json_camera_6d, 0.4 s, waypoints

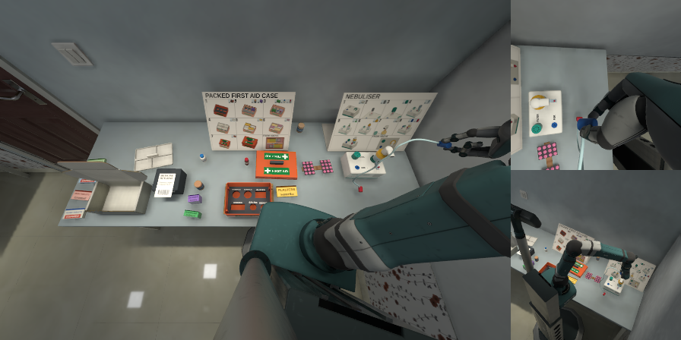R 567 -74 498, -41 -7 91, 59 74 32, 4, tips 16 33 124, 16 59 125, 7 45 63. Base. Camera 822, 0 -40 -92
{"arm": {"position": [0.567, -0.074, 0.498], "rotation": [0.697, -0.667, 0.263, 0.587, 0.742, 0.325], "gripper": 0.004, "thumb": [0.016, 0.033, 0.124], "index": [0.016, 0.059, 0.125], "middle": [0.007, 0.045, 0.063]}, "base": [0.000, 0.000, 0.000]}

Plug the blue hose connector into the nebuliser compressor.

{"arm": {"position": [0.589, -0.098, 0.505], "rotation": [0.338, -0.913, 0.229, 0.838, 0.403, 0.369], "gripper": 0.000, "thumb": [0.020, 0.059, 0.113], "index": [0.021, 0.034, 0.113], "middle": [0.007, 0.045, 0.062]}, "base": [0.000, 0.000, 0.000]}
